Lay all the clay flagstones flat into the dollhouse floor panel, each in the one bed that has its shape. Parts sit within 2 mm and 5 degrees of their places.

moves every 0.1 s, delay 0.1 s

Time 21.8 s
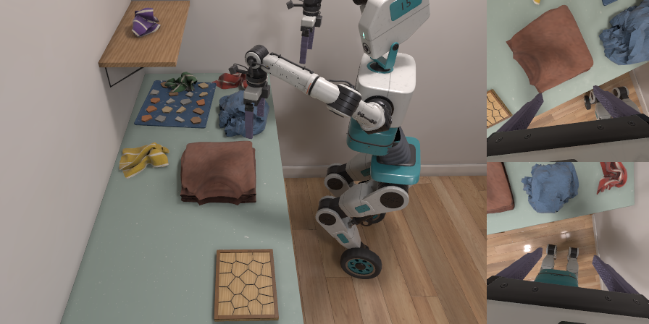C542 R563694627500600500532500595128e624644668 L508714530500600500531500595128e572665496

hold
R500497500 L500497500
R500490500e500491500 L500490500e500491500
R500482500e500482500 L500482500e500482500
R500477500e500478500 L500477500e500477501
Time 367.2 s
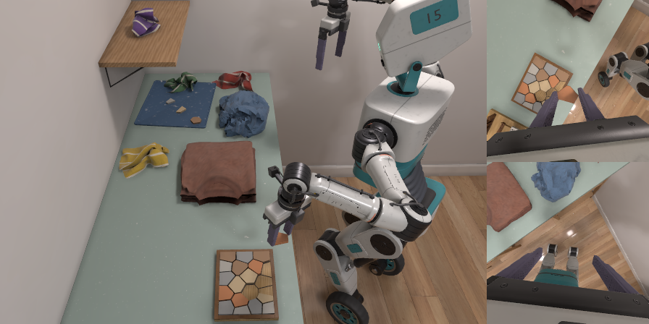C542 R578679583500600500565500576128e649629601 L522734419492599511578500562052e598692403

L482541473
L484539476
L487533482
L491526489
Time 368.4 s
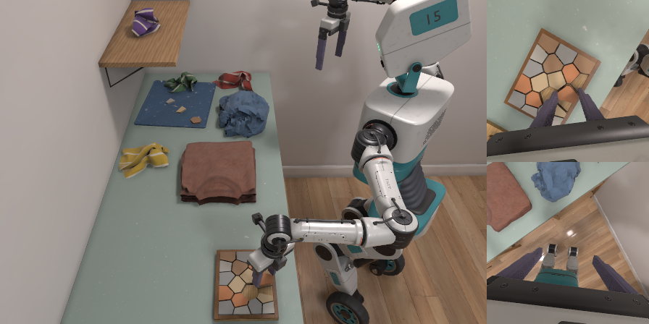C542 R578679583500600500565500576128e649630601 L512762406491599511578500563051e593699402

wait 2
L499500501
hold
L500501501
L500502501
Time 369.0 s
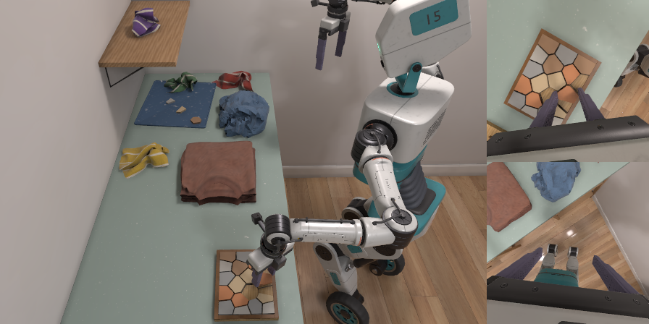C542 R578679583500600500565500576128e649630601 L512762406491599511578500563051e593699402

L500504500
L500504500
hold
L500501500
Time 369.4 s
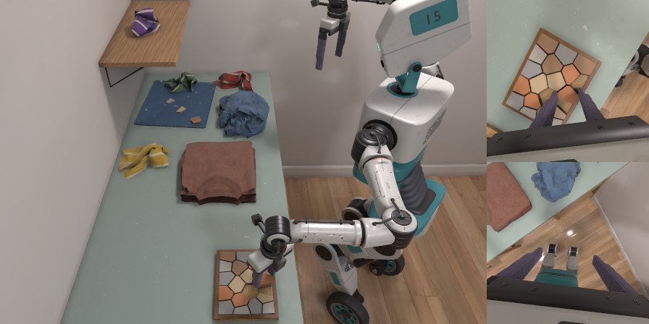C542 R578679583500600500565500576128e649630601 L512763406491599511578500563051e593699402

hold
L500501500
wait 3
L500500500500500500510
L500500500500500500505
hold
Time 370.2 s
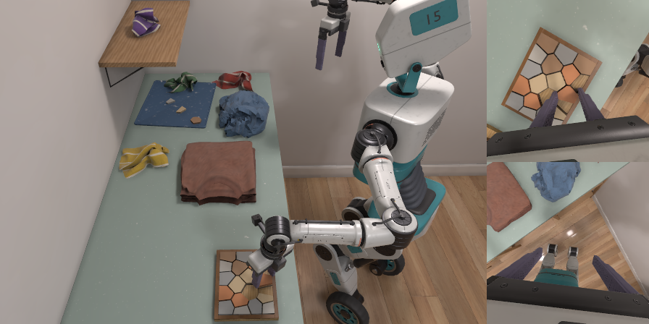C542 R578679583500600500565500576128e649630601 L512764406491599511578500563051e593699402

hold
hold
hold
hold
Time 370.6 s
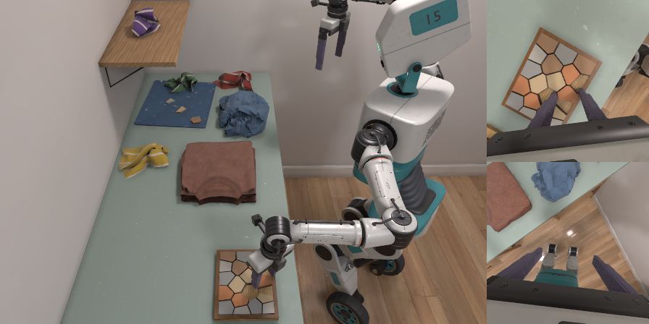C542 R578679583500600500565500576128e649630601 L512764406491599511578500563056e593699402

hold
L500499500
L500497500
L498497502500500500471
L495499505
L495501506
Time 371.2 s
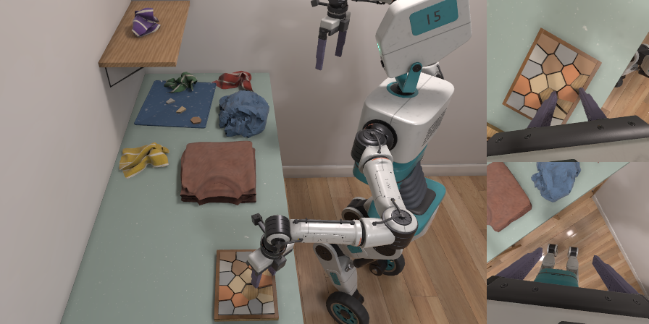C542 R578679583500600500565500576128e649630601 L512763406491599511578500563056e593699402

L497502503
L499503500
L500503500
hold
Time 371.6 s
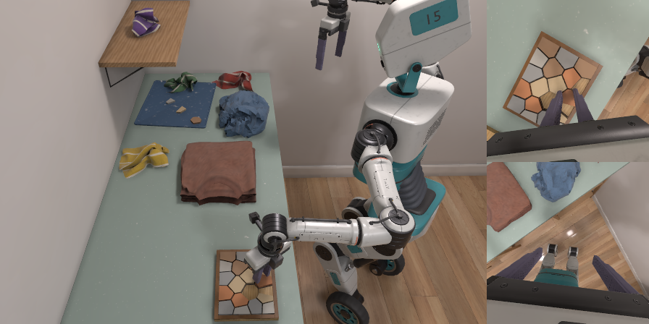C542 R578679583500600500565500576128e649630601 L510764408491599511578500563027e591699402

L501501500
hold
hold
L500492501500500500540
L500482505500499499540
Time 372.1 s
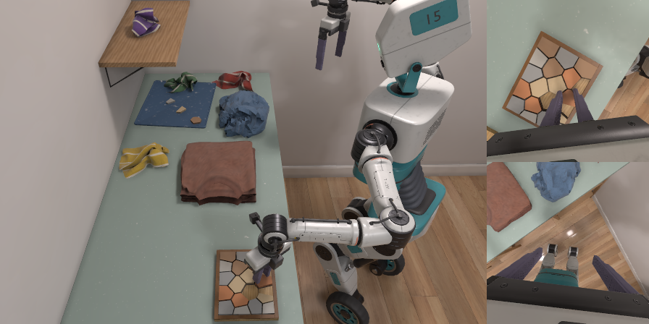C542 R578679583500600500565500576128e649630601 L510764408491599511578500563027e592699402

L500474515499496499540
L500471525498492498540e495493500
L501471536497487496537
L502473544496484495500
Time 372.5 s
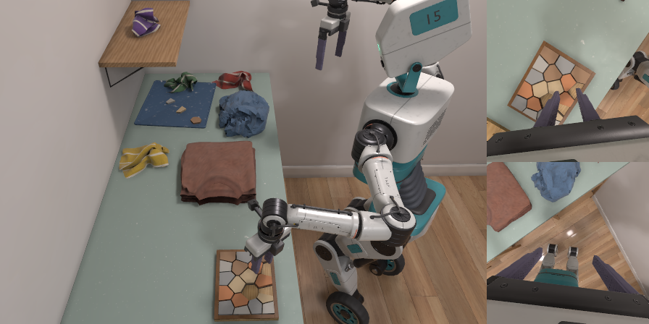C542 R578679583500600500565500576128e649629601 L510754414492599509574500568053e590696403

L503476546496484495500
L502479543497485495500
L502483537498489496500e477485505
L501486531499492497500e483482505
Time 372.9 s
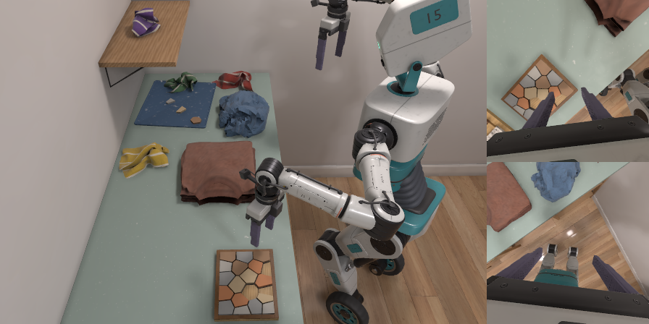C542 R578679583500600500565500576128e649629601 L511743433497600501556501583068e581691404

L501490523e488484505
L500493515501498499500e493491503
L500497507
L500499503
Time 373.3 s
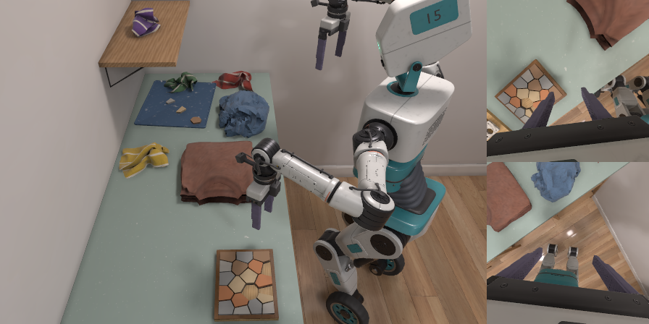C542 R578679583500600500565500576128e649629601 L512738443500600500549500587068e575684406

L500500501
hold
B501500499
B506500492
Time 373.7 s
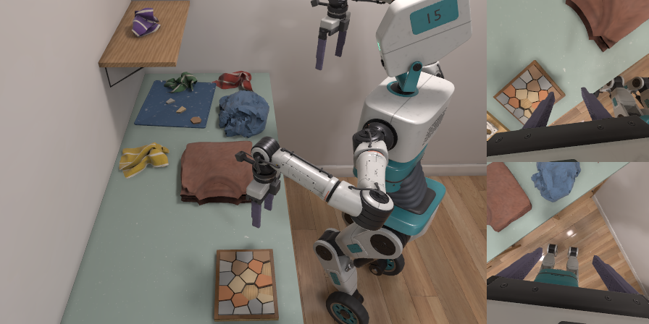C542 R578679583500600500565500576128e649629601 L512738444500600500549500587068e575684406

B516500478
B528499463
R499501503 B538498450
L499500502 B545497439
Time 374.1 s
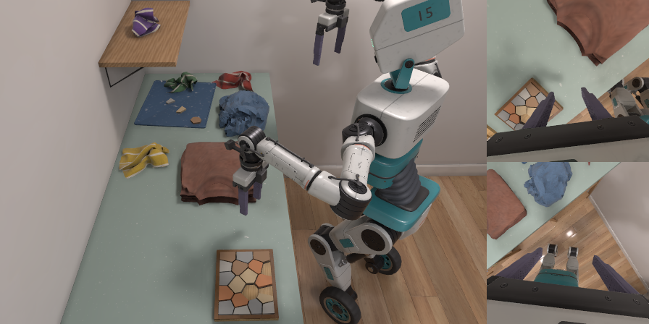C542 R577679594500600500571500570128e649629605 L500738461500600501556499583068e564684414

L499500502 B550497432
B552497429
L500500501 B551497430
B547497435
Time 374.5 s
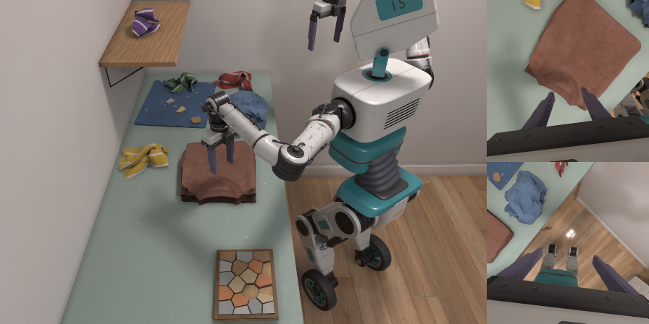C542 R579679622500600500584500554128e652629617 L476738508500600500572499570068e529684448

B542497443
B534498454
B524499467
L500500498 B512500482
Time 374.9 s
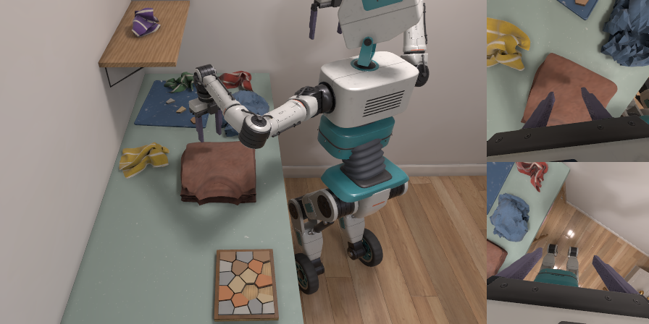C542 R585679644500600500592500540128e656629628 L465738548500600500582500557068e506684483

L500500497
R499499498 L500500497
R499500499
hold
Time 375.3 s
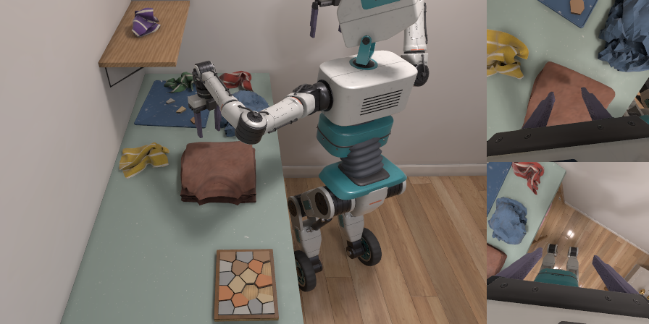C542 R586679645500600500592500538128e657629629 L464738551500600500583500556068e503684488

hold
hold
hold
L493497507
L486494515
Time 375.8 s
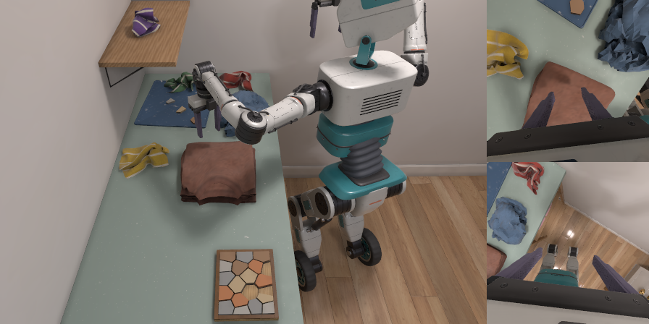C542 R586679645500600500592500538128e657629629 L464738551500600500583500555068e503684488

L483487525e477498524
L483483534e474494531
L485496543e472500536
L487514548500501501500
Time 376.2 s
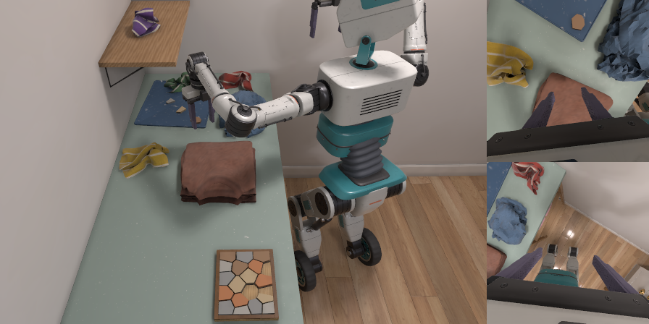C542 R586679645500600500592500538128e657629629 L457733562500600500583499555068e494683498

L488530544
L488538536
L489537528
L491531521
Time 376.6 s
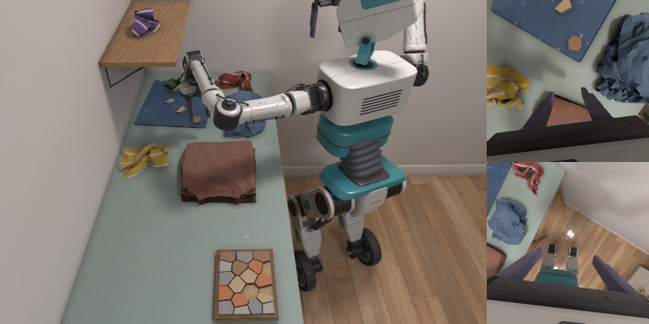C542 R585679645500600500592500538128e657629629 L452744580500600500584500555068e483690514

L493523515
L495516510
L497508505
hold
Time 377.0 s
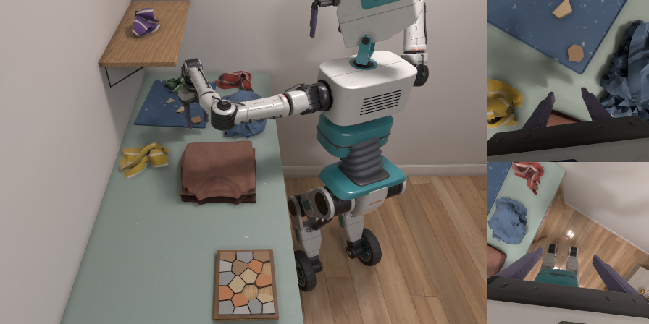C542 R586679645500600500592500538128e657629629 L449754587500600500584500555068e480695520

hold
hold
L501502509
L501505519
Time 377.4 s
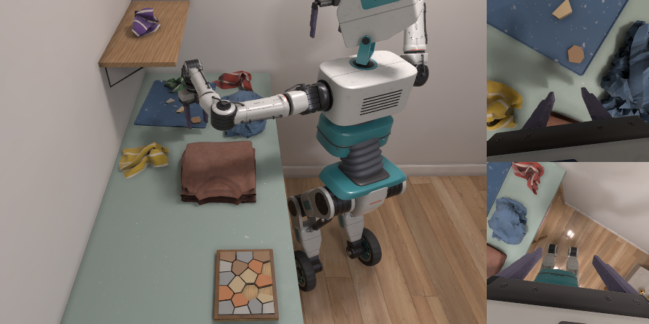C542 R586679645500600500592500538128e657629629 L448755588500600500584500555068e480695520

L501511528
L499515533
L492512531
L485506525
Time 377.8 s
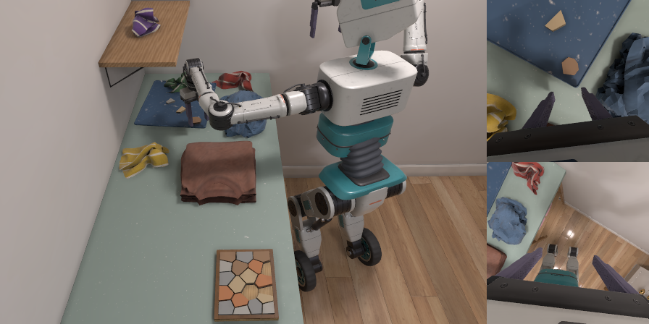C542 R586679645500600500592500538128e657629629 L449759599500600500584500555068e478702530

L484503517500500500500
L487503509
L493503504
L498503501
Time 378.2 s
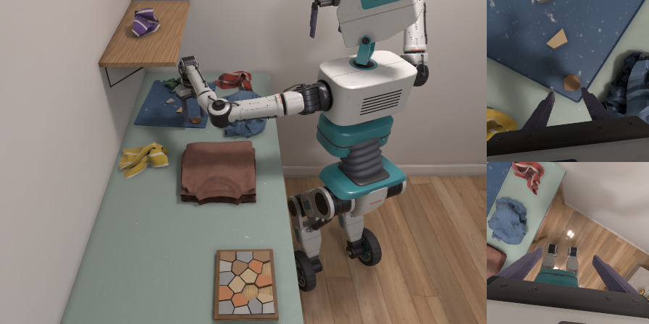C542 R585679645500600500592500538128e657629629 L442761607501600500584499555068e477708541

L500502500
hold
hold
L507499502
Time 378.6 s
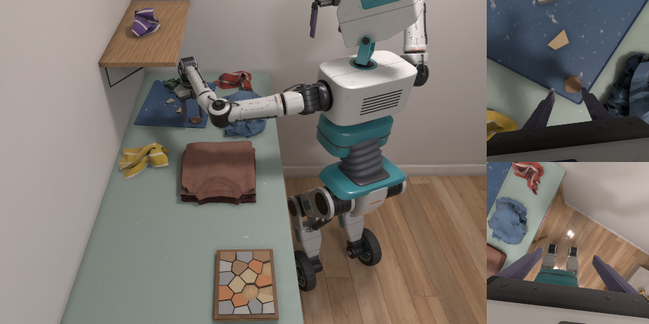C542 R586679645500600500592500538128e657629629 L442762607500600500584500555068e477708542

L513498504
L510498508500501500500
L504498511500502500500
L497499511
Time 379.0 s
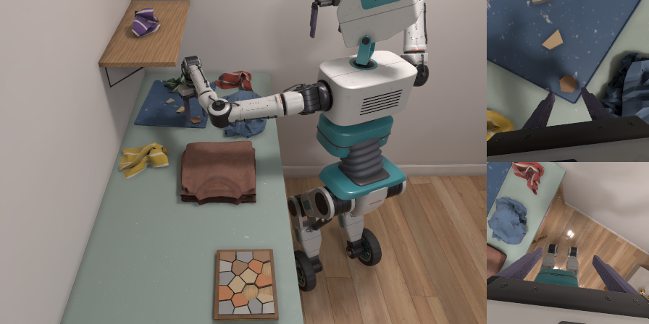C542 R586679645500600500592500538128e657629629 L445761609500600500584500554068e477708542

L493501507
L495503503
L498503501
hold
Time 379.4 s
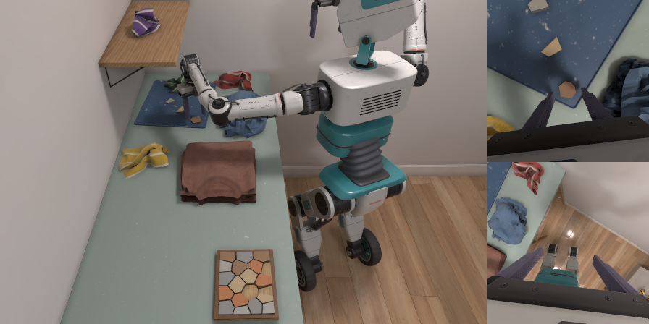C542 R585679645500600500592500538128e657629629 L444762612500600500585500553068e477709546

hold
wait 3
L500500499
hold
hold
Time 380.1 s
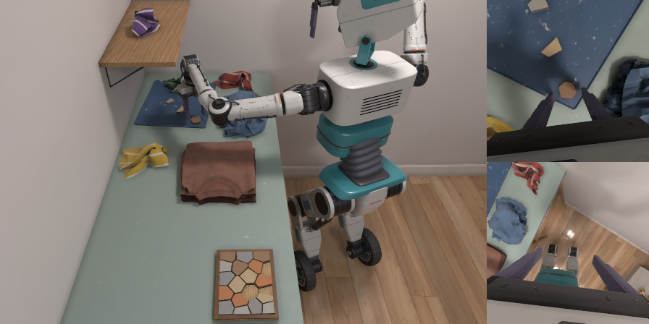C542 R586679645500600500592500538128e657629629 L444762612500600500585500553068e477709546

hold
L500505500
L500510500
L500512500
